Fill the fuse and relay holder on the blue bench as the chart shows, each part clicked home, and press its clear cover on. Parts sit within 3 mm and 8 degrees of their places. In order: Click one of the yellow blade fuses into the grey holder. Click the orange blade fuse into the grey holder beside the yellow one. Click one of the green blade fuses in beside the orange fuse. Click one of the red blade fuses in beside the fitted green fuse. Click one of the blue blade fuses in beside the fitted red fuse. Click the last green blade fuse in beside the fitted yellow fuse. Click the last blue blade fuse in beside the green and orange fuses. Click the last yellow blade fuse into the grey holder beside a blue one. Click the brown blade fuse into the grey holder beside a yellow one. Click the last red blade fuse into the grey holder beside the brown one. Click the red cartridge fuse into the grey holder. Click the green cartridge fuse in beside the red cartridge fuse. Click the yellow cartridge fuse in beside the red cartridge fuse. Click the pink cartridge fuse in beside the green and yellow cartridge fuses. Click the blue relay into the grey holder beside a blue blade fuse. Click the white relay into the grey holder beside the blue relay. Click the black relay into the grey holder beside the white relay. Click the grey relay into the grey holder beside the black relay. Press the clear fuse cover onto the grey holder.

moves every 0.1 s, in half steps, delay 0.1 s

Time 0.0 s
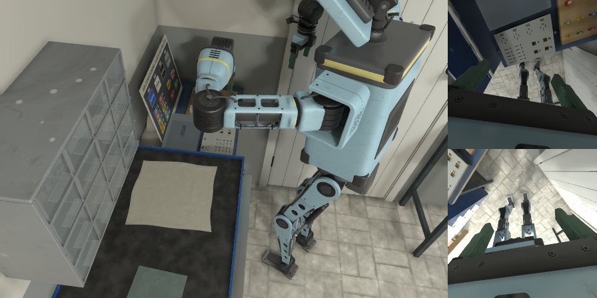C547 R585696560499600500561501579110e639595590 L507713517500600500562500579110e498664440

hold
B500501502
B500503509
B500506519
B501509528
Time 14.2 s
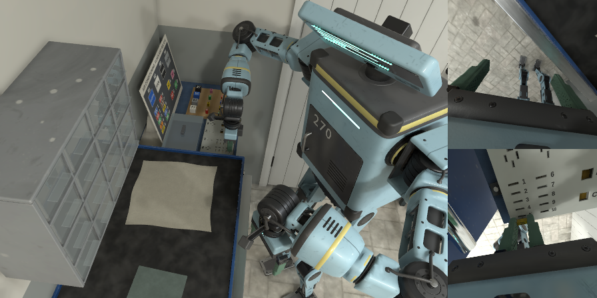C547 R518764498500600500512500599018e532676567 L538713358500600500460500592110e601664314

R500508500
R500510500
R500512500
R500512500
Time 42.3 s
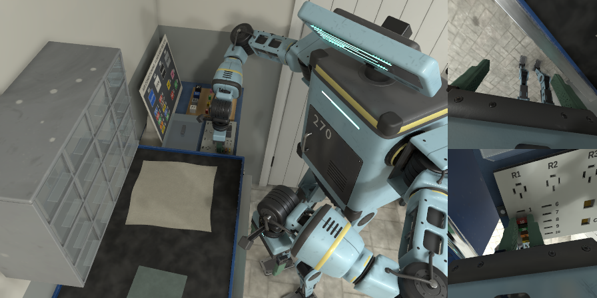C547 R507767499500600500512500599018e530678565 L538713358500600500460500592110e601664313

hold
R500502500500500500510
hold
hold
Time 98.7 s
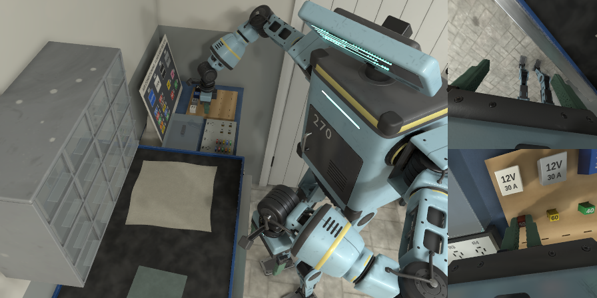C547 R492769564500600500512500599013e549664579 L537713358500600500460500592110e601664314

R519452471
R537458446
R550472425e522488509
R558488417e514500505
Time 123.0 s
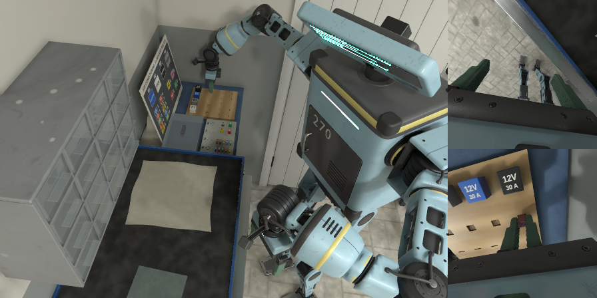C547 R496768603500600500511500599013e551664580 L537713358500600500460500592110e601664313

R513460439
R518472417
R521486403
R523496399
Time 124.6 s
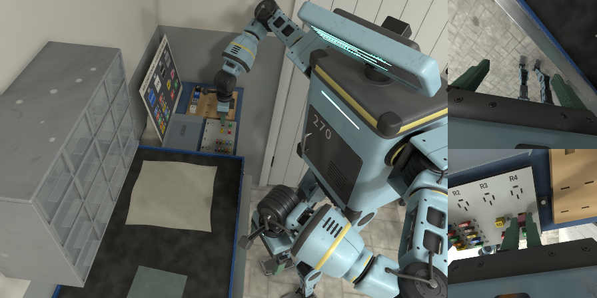C547 R510763539500600500512500599013e553660581 L538713358500600500460500592110e601664313

hold
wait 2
R500504500
R500506500
R500508500
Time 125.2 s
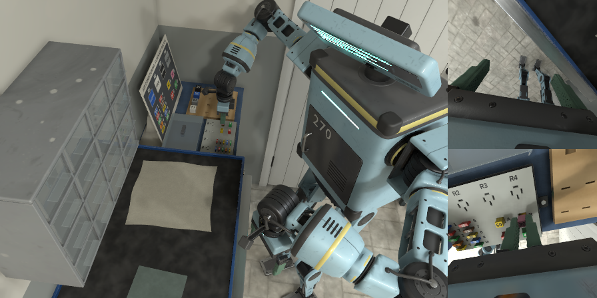C547 R511764539500600500512500599013e552660581 L538713358500600500460500592110e601664313

R500508500
R502510500
R502512500
R500514500
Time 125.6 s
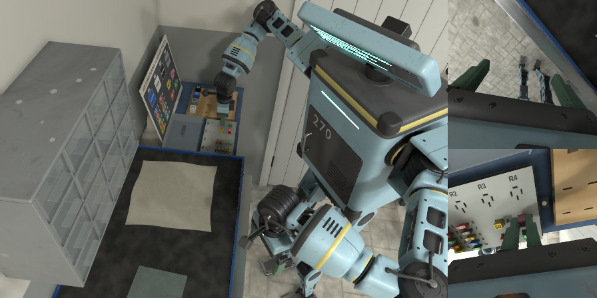C547 R511765539500600500512500599013e552661581 L538713358500600500460500592110e601664313

R500516500
R500520500
R500522500
R500520500
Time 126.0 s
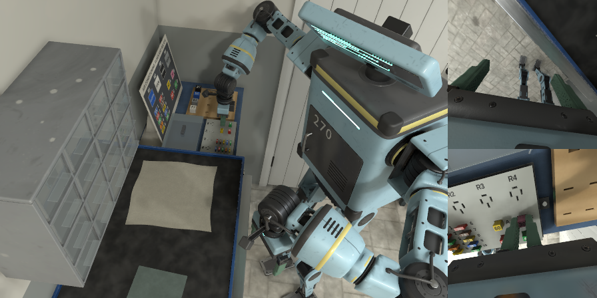C547 R511766539500600500512500599013e551661581 L538713358500600500460500592110e601664313

hold
R500506500
R500498500
R500496500
hold
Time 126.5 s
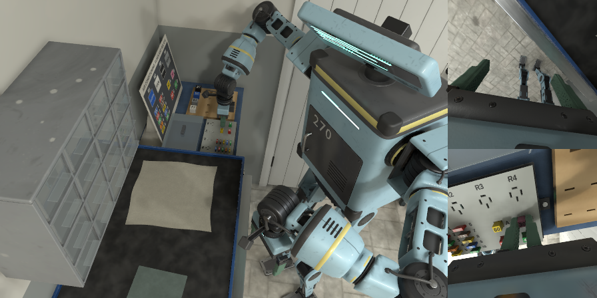C547 R511767539500600500512500599013e551661581 L537713358500600500460500592110e601665313

hold
hold
R500500500
hold
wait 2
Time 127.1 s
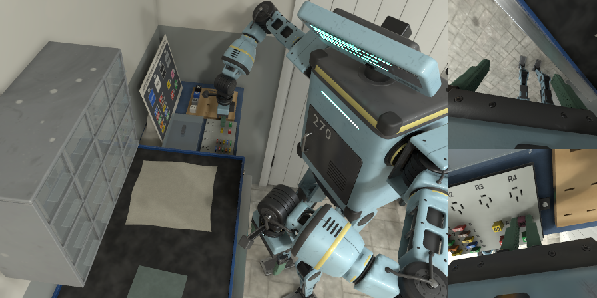C547 R511767539500600500512500599013e551662581 L538713358500600500460500592110e601664313

R500500500500500500510
hold
hold
hold
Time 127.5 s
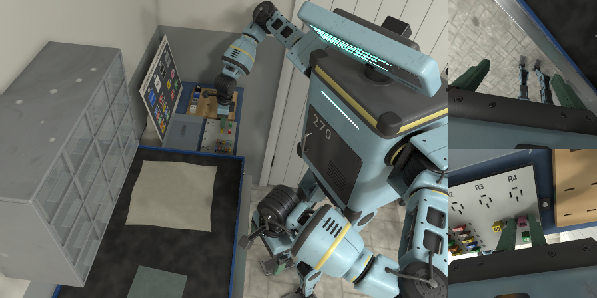C547 R511767539500600500512500599023e551662581 L538713358500600500460500592110e601664313

R500498500
R498486502
R494470508
R482468533
R465478562500500500516
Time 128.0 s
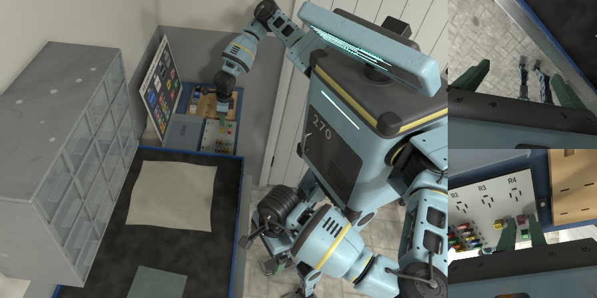C547 R509762542500600500511500599023e554658582 L538713358500600500460500592110e601664313

R450490585
R444498593
R441502597
R441502597502500500500
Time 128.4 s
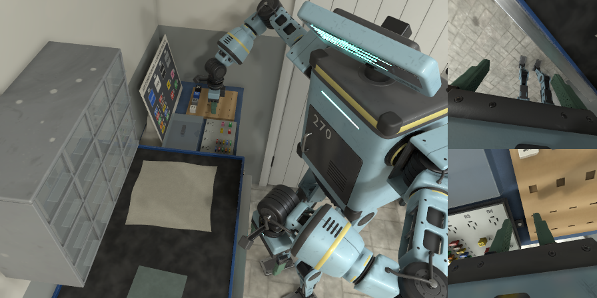C547 R499761558500600499512501599039e555657582 L538713358500600500460500592110e601664313

R443500597
R443500595
R444502591
R448506587
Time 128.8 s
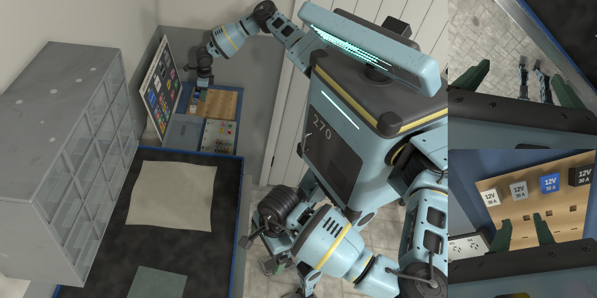C547 R485761581500600500512500599039e549663580 L538713358500600500460500592110e601664313

R459510566
R472514545
R487512523
R496506508
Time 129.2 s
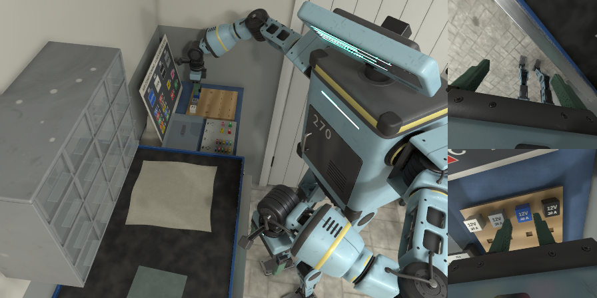C547 R479763592500600500512500599039e544669577 L538713358500600500460500592110e601664313

hold
hold
R500516500
R502530500
R502534500
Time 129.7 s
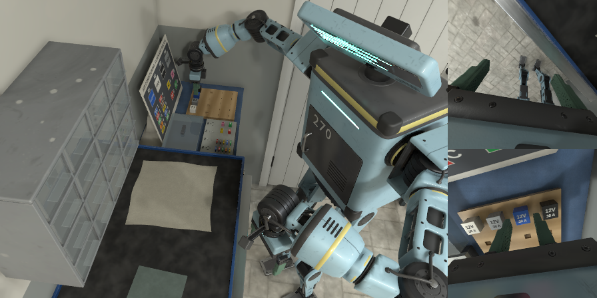C547 R479765592500600500512500599039e543671576 L538713358500600500460500592110e601664313

R500526500
R500516500
R500508500
hold
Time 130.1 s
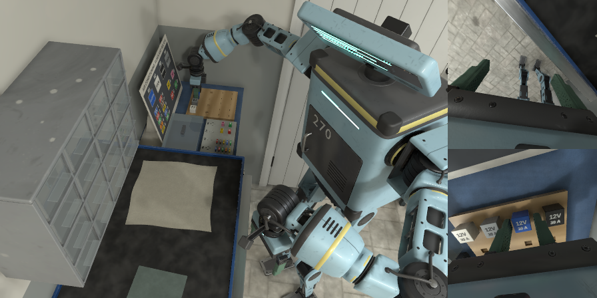C547 R479770592500600500512500599039e541673575 L538713358500600500460500592110e601664313

hold
R500500500500500498461
hold
hold
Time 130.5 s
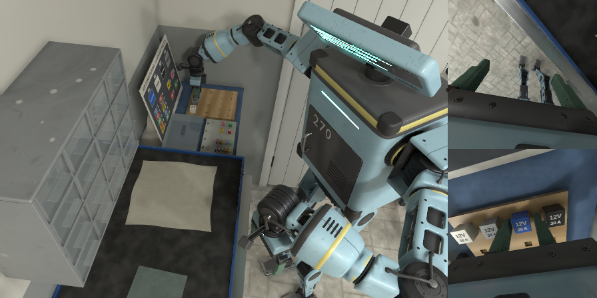C547 R479770592500600500512500599029e541673574 L538713358500600500460500592110e601664313

hold
hold
hold
R500478500
R500456494
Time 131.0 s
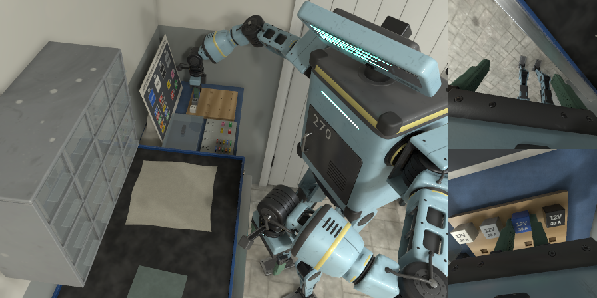C547 R479769592501600500511500599027e542672575 L537713358500600500460500592110e601664313

R505444472
R511446443
R516462419
R517480401
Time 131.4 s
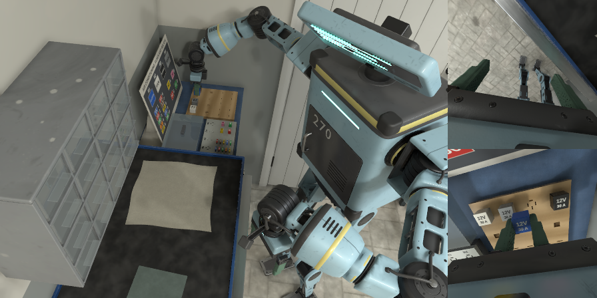C547 R481758581500600500512500599027e547664579 L538713358500600500460500592110e601664313

R519494395
R519498393
R521500393
R521500395
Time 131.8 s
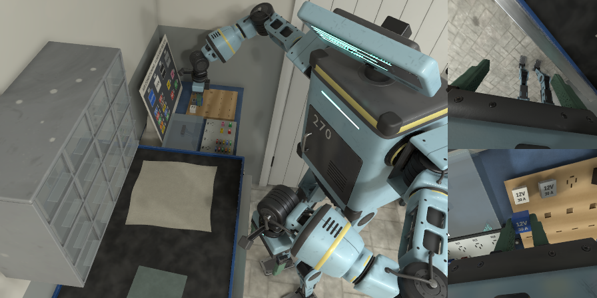C547 R485757558501600501512499599027e548663579 L538713358500600500460500592110e601664313

R521500395
R519500393
R519500391
R519500393500500502500
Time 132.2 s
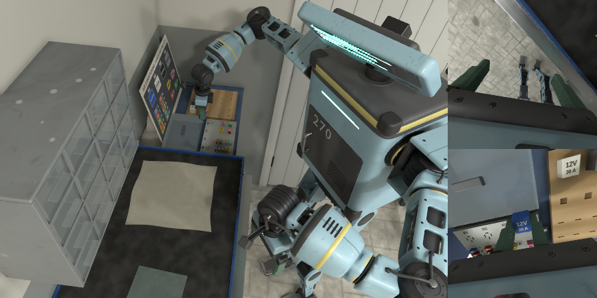C547 R489758535501600500512499599027e543668576 L538713358500600500460500592110e601664313

R519500395e465526476
R519502395498500500500
R517504399
R518510411
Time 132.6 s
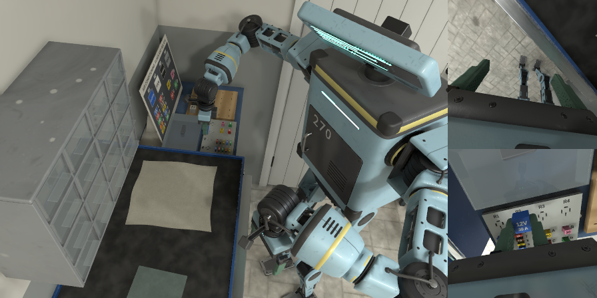C547 R493758513500600500512500599027e535674570 L538713358500600500460500592110e601664313

R513514435
R508518462
R503514484
R502506496
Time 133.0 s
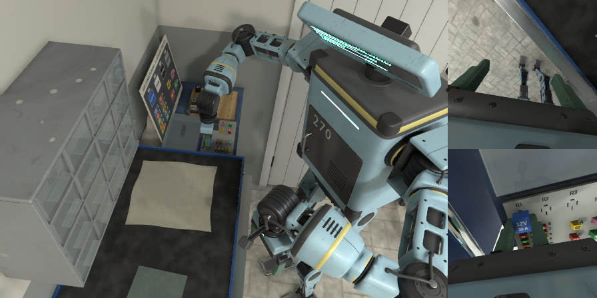C547 R495761503500600500512500599027e531679565 L538713358500600500460500592110e601664313

hold
hold
hold
R500504500
R502506500
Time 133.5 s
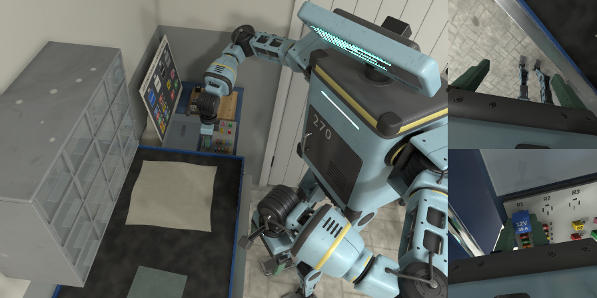C547 R495762503500600500512500599027e531679565 L538713358500600500460500592110e601664313

R502508500
R502508500
R500510500
R500512500
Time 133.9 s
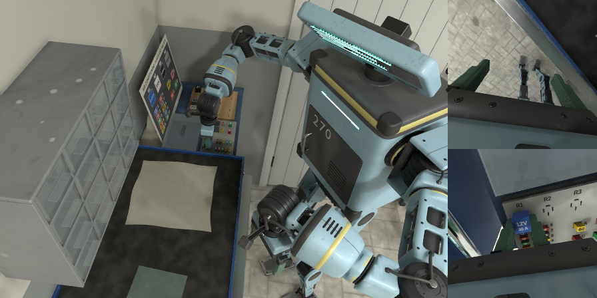C547 R495764503500600500512500599027e530680565 L538713358500600500460500592110e601664313

R500512500
R500512500
R500516500
R500518500
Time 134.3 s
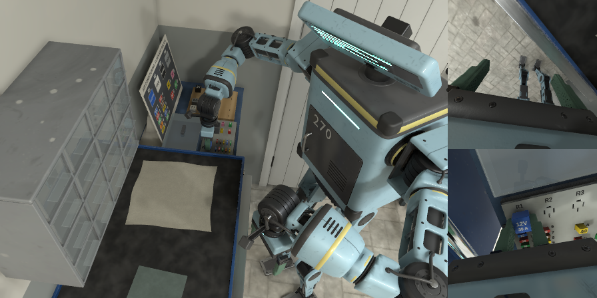C547 R496765503500600500512500599027e530681565 L538713358500600500460500592110e601664313

R500522500
R500524500
hold
hold
